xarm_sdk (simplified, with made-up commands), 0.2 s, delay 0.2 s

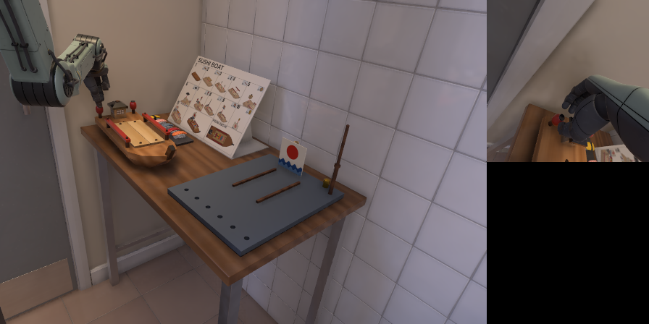R 218 635 960, 14 14 -98, -1 99 14, 31, tips 19 31 149, 30 81 150, 9 81 150, -13 49 79. Base. Camera 230 -644 1372, 38 80 -46, 92 -37 10
arm.set_servo_cartesian([218.0, 635.1, 960.2, 171.8, 8.2, 179.7])
arm.set_gripper_position(229)
arm.move_thumb(19.4, 31.1, 148.6)
arm.move_index(30.4, 81.1, 150.2)
arm.move_middle(8.6, 81.3, 150.2)
arm.move_ring(-13.2, 48.8, 79.3)
base.move(0.0, 0.0, 0.0)

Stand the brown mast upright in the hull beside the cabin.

arm.set_servo_cartesian([218.1, 635.3, 963.1, 171.9, 8.2, 179.7])
arm.set_gripper_position(231)
arm.move_thumb(19.5, 30.5, 148.6)
arm.move_index(30.3, 81.0, 150.3)
arm.move_middle(8.5, 80.5, 150.2)
arm.move_ring(-13.2, 48.6, 78.7)
base.move(0.1, 0.0, 0.0)
